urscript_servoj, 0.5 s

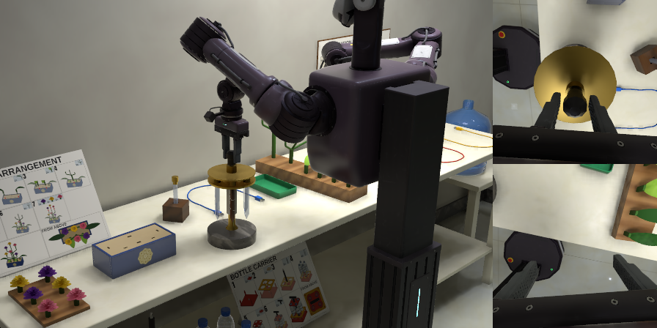R joints 120 61 -118 118 -82 12 124, 419 -275 273, 0 0 -100, 34 -94 0, 110. L joints 125 19 -128 102 -58 27 -101, 479 87 277, 0 0 -100, 100 -1 0, 41. Torso joints 760. Base. Camera -1034 1297 967, 72 -60 -35, -64 -77 0
servoj([2.0940, 1.0607, -2.0656, 2.0565, -1.4275, 0.2022, 2.1694]) # right
rq_move(0) # right
servoj([2.1874, 0.3261, -2.2379, 1.7814, -1.0160, 0.4789, -1.7559]) # left
rq_move(161) # left
set_torso([0.760])
set_base([0.000, 0.000, 0.0000])

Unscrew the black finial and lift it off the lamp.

servoj([2.2144, 0.3038, -2.2725, 1.7853, -0.9788, 0.4995, -2.5988]) # left
rq_move(200) # left
